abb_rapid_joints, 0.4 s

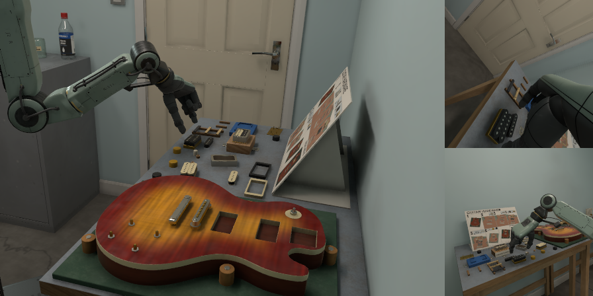R joints 20 -3 126 23 -85 -65, 529 -87 75, 28 -31 -91, 74 67 1, 52, tips 20 7 149, 20 105 150, 8 53 90, -14 48 80. Torso joints 693. Base. Camera 8 -1155 498, 48 79 -39, 86 -50 5
MoveAbsJ [20.3,-3.0,125.6,22.6,-84.5,-64.8], vmax, fine, tool0;
g_MoveTo 52.2;
Set_thumb [19.7,7.4,148.7];
Set_index [19.7,104.6,150.3];
Set_middle [8.2,52.7,89.9];
Set_ring [-13.7,48.4,79.6];
Set_torso [693.2];
Set_base [0.0,0.0,0.0];

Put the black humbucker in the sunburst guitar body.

MoveAbsJ [19.8,-3.5,124.0,22.3,-82.4,-65.8], vmax, fine, tool0;
g_MoveTo 52.3;
Set_thumb [19.6,7.2,148.7];
Set_index [19.7,104.8,150.3];
Set_middle [8.2,52.7,90.0];
Set_ring [-13.7,47.7,79.6];
